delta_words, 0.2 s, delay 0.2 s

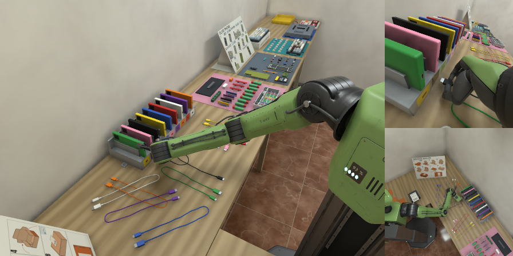R -154 769 752, -31 93 20, 42 -6 91, 5, tips 19 32 107, 18 59 108, 6 45 63, -10 43 56. Base. Camera 789, -2 63 78, 100 2 0

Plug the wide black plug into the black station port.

R left 13 up 1 away 7 tipnear 1 close 5t499509495i502491495m500500500r500500500 B500500500
